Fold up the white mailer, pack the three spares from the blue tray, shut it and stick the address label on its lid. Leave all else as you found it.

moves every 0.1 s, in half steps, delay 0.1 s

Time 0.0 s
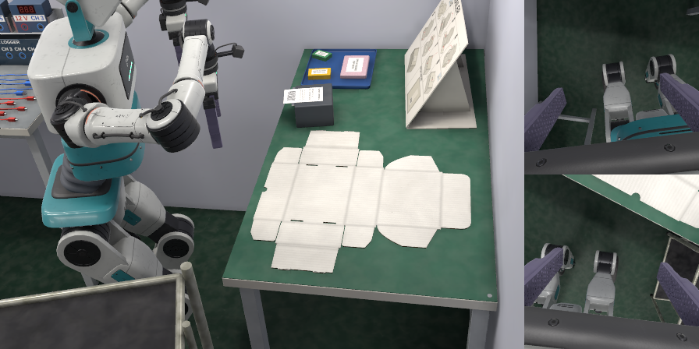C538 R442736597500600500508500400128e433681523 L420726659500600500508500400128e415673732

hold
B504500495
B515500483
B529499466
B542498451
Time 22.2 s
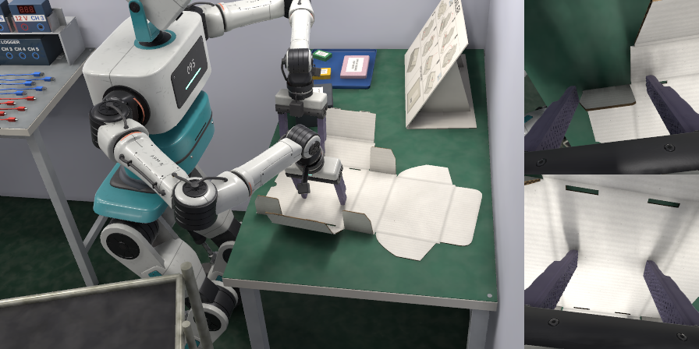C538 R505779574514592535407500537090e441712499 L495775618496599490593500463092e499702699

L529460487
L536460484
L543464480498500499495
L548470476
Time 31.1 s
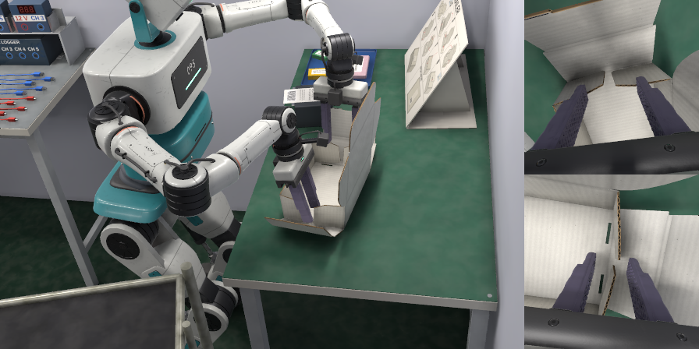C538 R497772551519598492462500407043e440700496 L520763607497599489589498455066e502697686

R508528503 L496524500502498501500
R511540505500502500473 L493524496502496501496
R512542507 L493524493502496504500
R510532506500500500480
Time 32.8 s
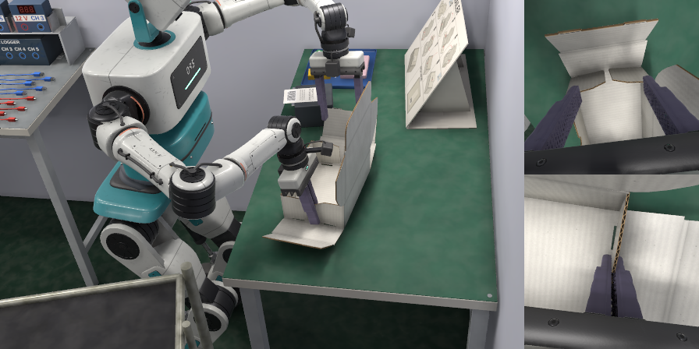C538 R499780553519598492462500408003e442704498 L523746616502598482593492465090e499691697

R501534498 L545476598506506513500
L546500604
L545528598504500500500
L541552586506500499500
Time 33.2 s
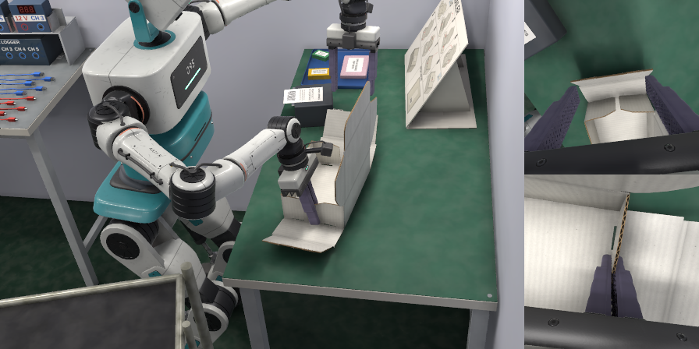C538 R499780553520598492462500408003e442705498 L532742638494599485592500462090e495690707

L528580557506500499500
L514608523
L504626500503500499500e500538504
L501628494503500499500
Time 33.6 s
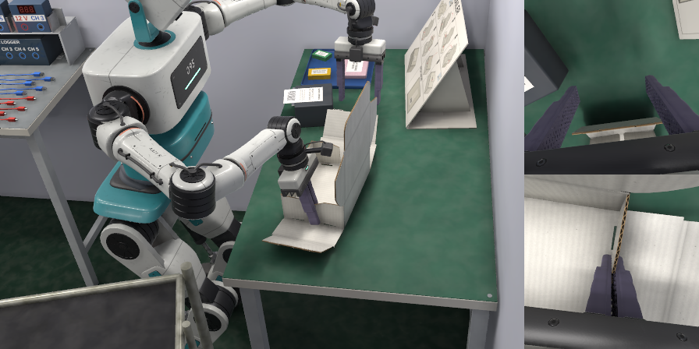C538 R499780553520598492462500408003e442705498 L536761648495599487592500462090e492697713

L498600485499500502500
L492554474491500504500
L489502465485500505500
L488464462485500505500
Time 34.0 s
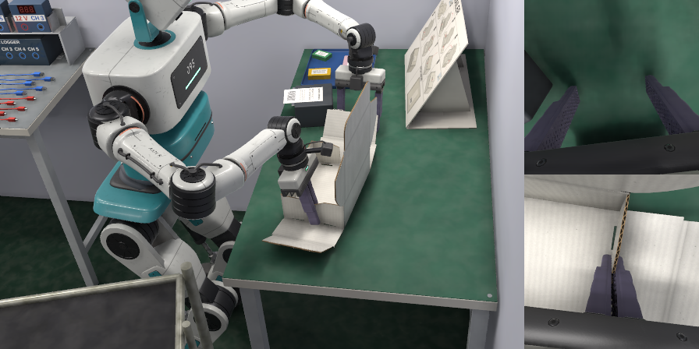C538 R499780553520598492462500408003e442704498 L535778644493598484592500462090e492704712

L488460459488500504500
L484486454492500505500
L482514449
L481528443499500502500
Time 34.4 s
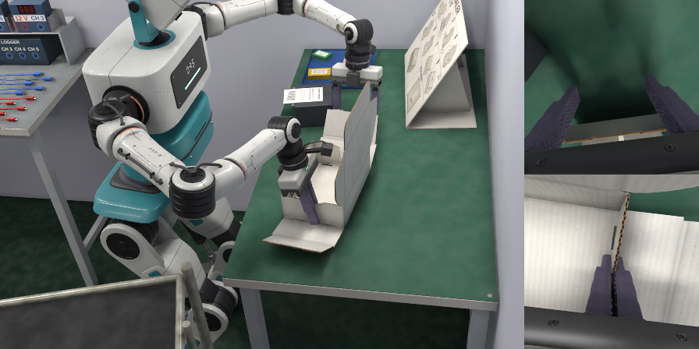C538 R499780553520598492462500408003e442704498 L531772635491597476592500462090e493704712

L483510447498498496500
L490470456494494487500
L495438459489490477500e491468523
Re502510504 L494428456484486469500e487466529
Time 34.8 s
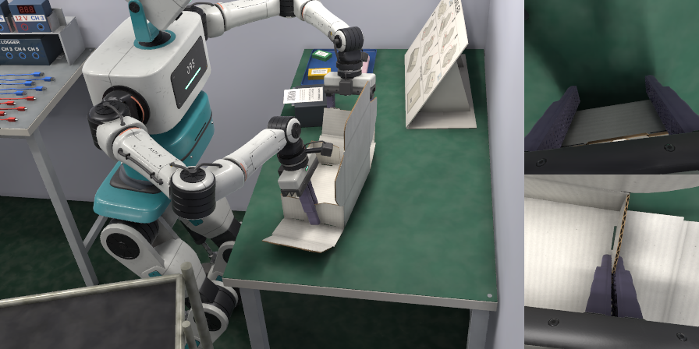C538 R499780553520598492462500408003e442704498 L527770624498596473593492465090e495704708

L491430450483482463500e488478523
L489432446483482459500
L485450444487486468500
L484472443495492485500
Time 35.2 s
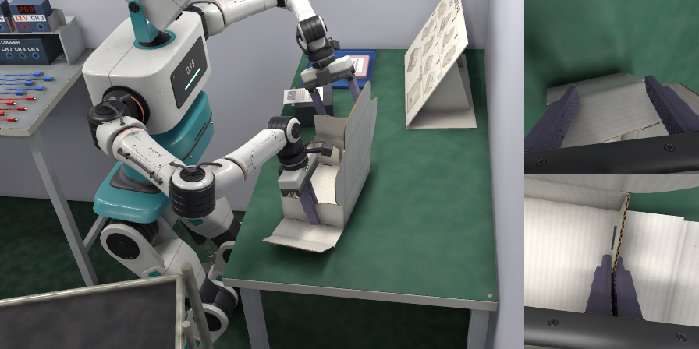C538 R499780553520598492462500408003e442704498 L524754614529588463590462479090e492698713

L483492445502494497500
L483506447506496499500
L482514449507496500500
L483524452510494499500
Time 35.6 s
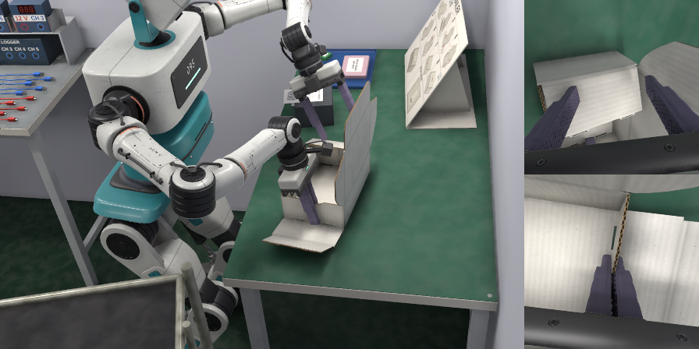C538 R499780553520598492462500408003e442704498 L520752603535587466588457481089e498696702

L487534464511494497500
L495540481509494496500
L502542497511492497500e508506465
L508542510511492497500e504502474
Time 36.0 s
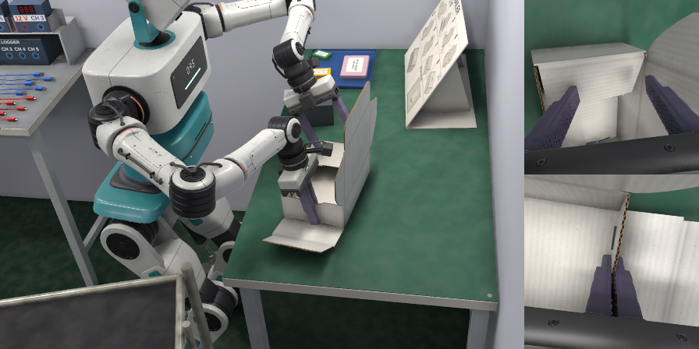C538 R499780553520598492462500408003e442704498 L518758597539588475588456482089e502697689

L508546505513500501500
L505554492515514507500
L503560480517522511500
L504560486517524511500
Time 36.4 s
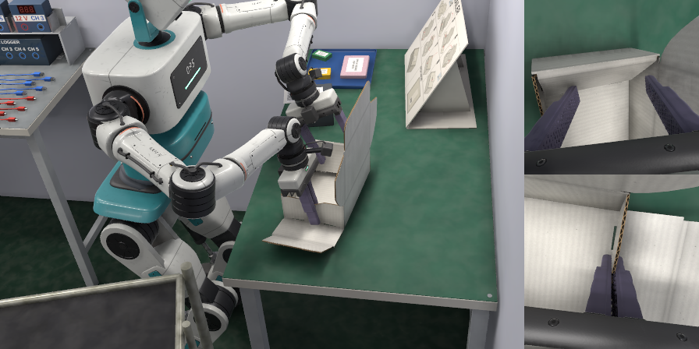C538 R499780553520598492462500408003e442704498 L518765596538591482588458476089e503698683

L508544498516522508500
L511522512514516504500
L515508521514512500500
L518504528517510499500
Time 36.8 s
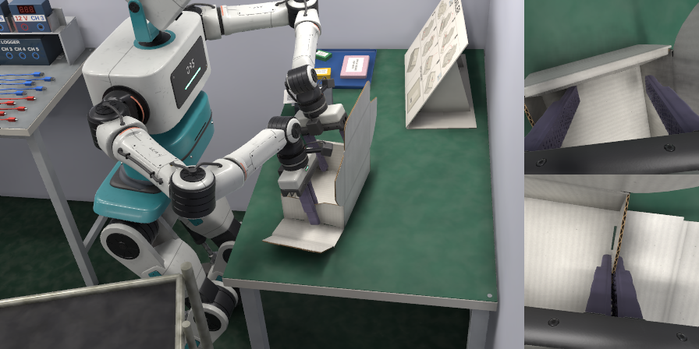C538 R499780553520598492462500408003e442704498 L519773596530594488584467457089e503700678

L520506536518506497500
R498532492 L521506539515502495500
R497532486 L518508535
R494532482 L519508533
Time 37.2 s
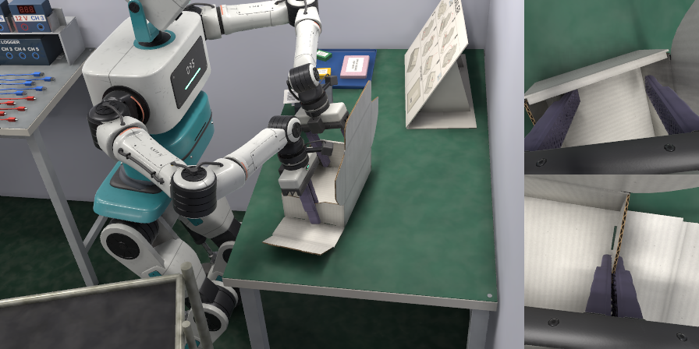C538 R499780553520598492462500408003e442704498 L520773599531595493583469453089e503698678

R494532482 L518508528
R494532482 L513508520509502496500
hold
hold
